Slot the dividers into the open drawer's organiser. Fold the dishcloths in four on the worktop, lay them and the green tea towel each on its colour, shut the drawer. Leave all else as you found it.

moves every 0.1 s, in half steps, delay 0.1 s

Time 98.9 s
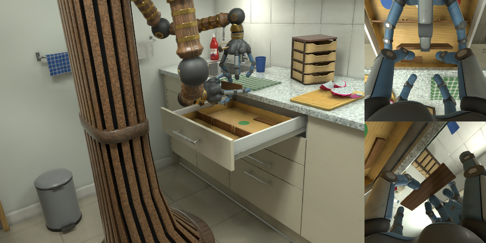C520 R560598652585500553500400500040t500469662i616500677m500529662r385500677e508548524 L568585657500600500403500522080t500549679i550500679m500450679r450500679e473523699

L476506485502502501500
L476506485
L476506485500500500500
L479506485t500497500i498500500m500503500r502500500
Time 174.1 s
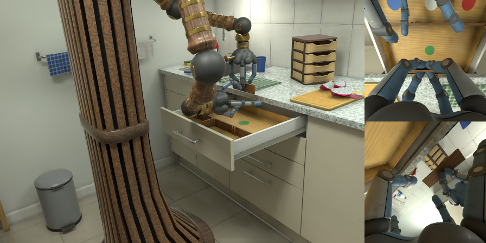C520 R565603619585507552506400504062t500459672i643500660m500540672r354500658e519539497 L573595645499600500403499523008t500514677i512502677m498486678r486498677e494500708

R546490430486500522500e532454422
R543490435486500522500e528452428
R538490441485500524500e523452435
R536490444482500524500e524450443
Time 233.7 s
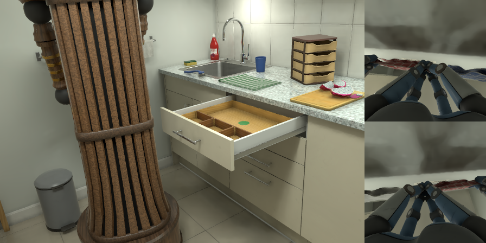C520 R378585839446431548473461412000t500491681i511497684m499509684r490501684e422590711 L338586815482431570409539515000t500510682i510502684m497491683r487499681e337596670

R505496489495500496500 L504496491497500498500
R510498483492500494500 L509494484492500494500
R514494478489500492500 L514492478489500492500
R517490473486500492500 L517488473486500492500
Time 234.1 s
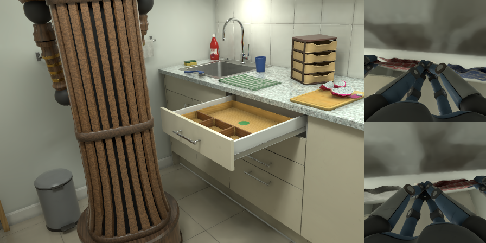C520 R379585838444434550472458414000t500491681i511497684m499509684r489501684e425592706 L339585813480434572410542514000t500510682i510502684m497491683r487499681e338597665

R518488471484500491500 L518486471484500491500
R517488473484500491500 L515486473484500491500
R515486476484502491500 L513486475485498489500
R514484478484502491500 L514486478484498488500i445498457
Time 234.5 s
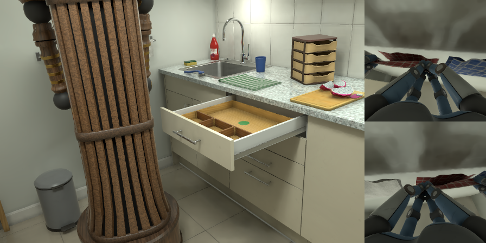C520 R383583833440444557469450419000t500491681i511498684m499510684r489501684e442598693 L343583808476444579413549508000t500510682i510502684m497491683r487499682e340598653

R515484476485500489500 L514484478484500488500
R513482475485500489500 L512480477484500491500
R512480477483500490500 L511480475484500491500
R511480478483500490500 L509480477485500489500
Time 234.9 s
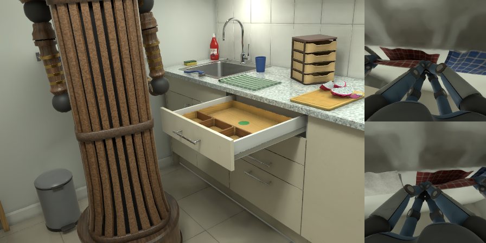C520 R386580828436458564464443426000t500491681i511498684m499510684r489501684e471597686 L346580803471458586418557500000t500509682i510502684m497491683r487499682e343599640

R511478478485500489500 L510478480485500489500
R510478480487500491500 L507478483485500489500
R507480483487498491500 L509480484487500491500
R504484488490498493500 L507484488491500496500
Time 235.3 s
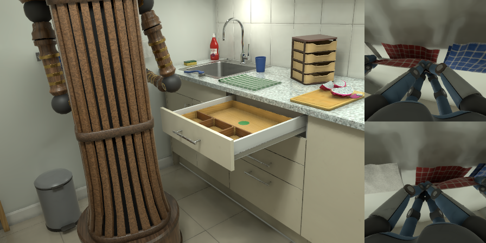C520 R388576825434469568460438433000t500491681i511498684m499510684r489501684e483595684 L348576800468469590422563494000t500509681i510502684m497491683r487498682e345598635

R503488492495500496500 L503490492494500498500
R501494496
L498498496
hold
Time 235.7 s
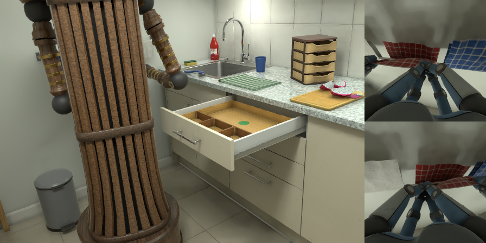C520 R389574823433475569458436436000t500491681i511498684m499510684r489501684e490592685 L349575799468475591424564491000t500509681i510502684m497491683r487498682e346598633

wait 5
L497498498
hold
hold
hold
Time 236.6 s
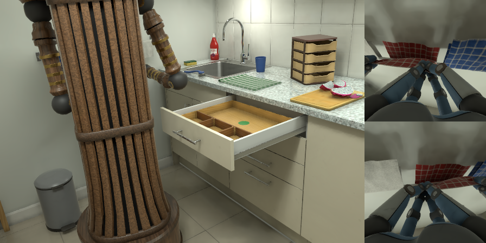C520 R389574823433474569458436436000t500491681i511498684m499510684r489501684e490592685 L349574799468474591424564491000t500509681i510502684m497491683r487498682e346598633

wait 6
R500496493498500499500 L500496493498500499500
R503492490497500498500 L503494490497500498500
R506486485495500496500 L505488486495500496500
R509480482492502497500 L507482480494502495500
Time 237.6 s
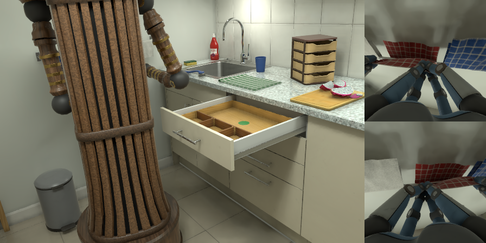C520 R389574822432476570458435437000t500491681i511498684m499510684r489501684e492592685 L349574797468476592424565490000t500509681i510502684m497491683r487498682e346598632

R511476475489502495500 L509474474492502494500
R512472469489502492500 L511472471490502493500
R512472469489502492500 L510472473489502492500
R511472471488502493500 L509472474489502492500
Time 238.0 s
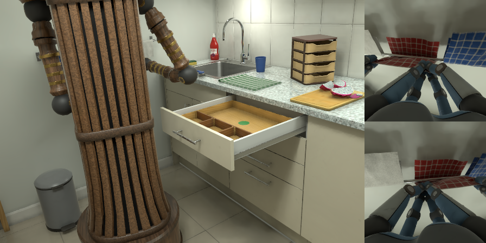C520 R392569817433485572454432443000t500491681i511498684m499510684r489501684e504586686 L352569792468484593427567487000t500509681i510502684m497491683r487498682e349597627

R508472472489500492500 L509472474489502492500e514496488
R507472473489500492500 L507472478489500492500
R506470475488502493500 L505472479489502492500
R506472475488502493500 L504472481488502493500
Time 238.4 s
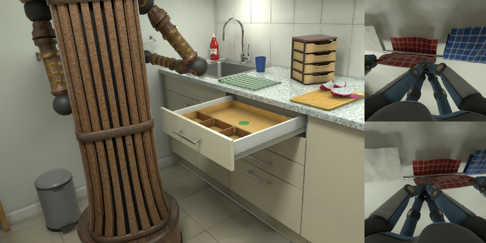C520 R394563812433496574449430450000t500491681i511498684m498510684r489501684e519577692 L354563788468495595431570481000t500509681i510502684m497490684r487498682e351597624

R505472476489502492500 L501474481488502493500t500464473
R504474478489504492500 L500474483488504493500
R503474480488504493500 L499474484488504493500
R503474480488504493500 L498474486488502493500
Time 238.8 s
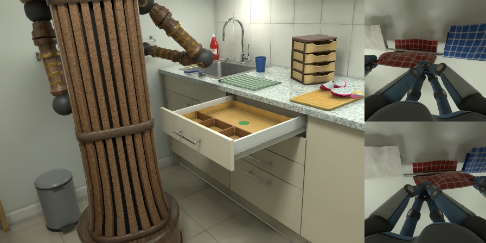C520 R396558807435506576444428458000t500491681i511498684m498510684r489501684e529567699 L355558784471506596434571476000t500509681i510501684m497490684r487498682e350597625

R501474481488504493500 L498476486489502492500
R500476483488504493500 L498476486487504491500
R500476483488504493500e505484531 L495476486488504493500
R496478482488504493500e497494525 L494478488488504493500
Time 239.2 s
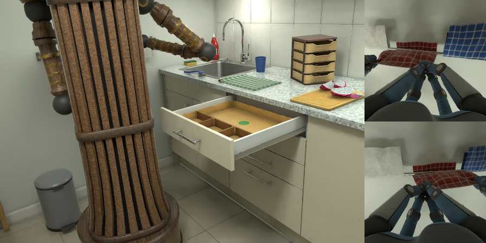C520 R396553804438517576440427467000t500491681i511498684m498510684r489501684e533560707 L355553782474516595438573471000t500509681i510501684m497490684r487498682e349597629

R496480485490502493500e492500521 L494482491489504495500
R497484488494502495500e491504513 L495484494491502496500
R497488490495502496500e490508507 L496488495
R498492493497502498500e489510502 L496492495497500498500
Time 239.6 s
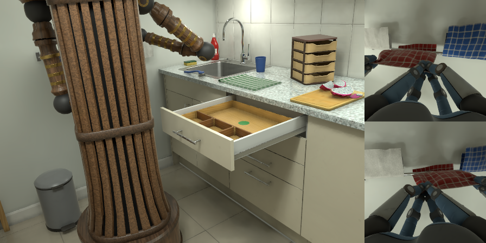C520 R396550801440524576436428473000t500491681i511498684m498510684r489501684e532560711 L354550781477524594439572467000t500509681i510501684m497490684r487498682e347598635

R498496496e493508500
Rm502444456e498504499
hold
hold
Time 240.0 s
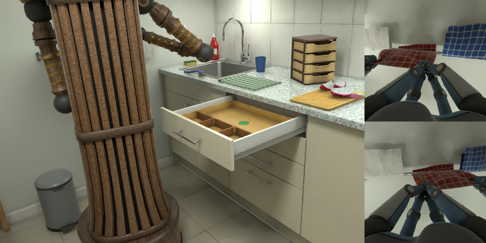C520 R396550801440526576436428474000t500491681i511498684m498510684r489501684e530562711 L354550780477525594440572466000t500509681i510501684m497490684r487498682e347598637

hold
hold
hold
hold
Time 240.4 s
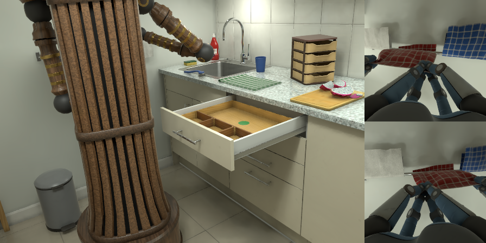C520 R396550801441526576436428474000t500491681i511498684m498510684r489501684e530562711 L354550780477525594440572466000t500509681i510501684m497490684r487498682e347598637

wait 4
B493500500
B478500500
B463500500
B457500500
